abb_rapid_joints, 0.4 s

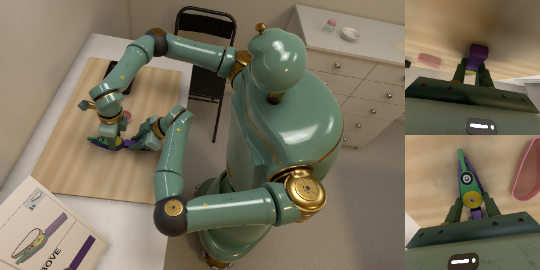R joints 111 24 -93 87 -120 109 43, 567 -98 33, 0 0 -100, -26 -97 0, 47. L joints 102 4 -92 111 80 -111 129, 506 -83 28, 65 -16 -74, 25 97 0, 27. Torso joints 195. Base. Camera 499 437 791, -24 -56 -79, -97 20 16
T_ROB_R: MoveAbsJ [110.9,23.8,-92.7,86.9,-120.1,109.4,42.5], vmax, fine, tool0;
T_ROB_R: g_MoveTo 47.1;
T_ROB_L: MoveAbsJ [101.7,4.2,-92.5,111.1,79.6,-110.8,128.7], vmax, fine, tool0;
T_ROB_L: g_MoveTo 27.0;
Set_torso [195.0];
Set_base [0.0,0.0,0.0];

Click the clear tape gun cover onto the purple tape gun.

T_ROB_R: MoveAbsJ [110.9,23.7,-92.8,86.7,-120.0,109.4,42.5], vmax, fine, tool0;
T_ROB_R: g_MoveTo 60.0;
T_ROB_L: MoveAbsJ [101.8,4.1,-92.6,111.0,79.7,-110.9,128.7], vmax, fine, tool0;
T_ROB_L: g_MoveTo 0.0;
Set_base [0.2,0.1,0.0];
